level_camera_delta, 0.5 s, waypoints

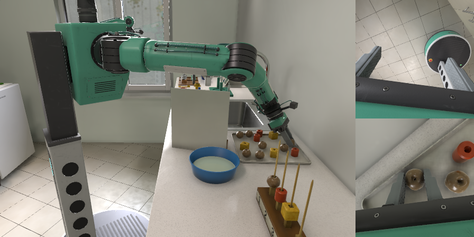R 479 476 950, 48 82 -31, -54 -1 -84, 30. L -314 192 1703, 0 100 0, 55 0 -84, 110. Base. Camera 1409, 0 36 93, 100 1 0

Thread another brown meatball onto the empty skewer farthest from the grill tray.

R499488499501499499499 L500500500500500500500 B500500500
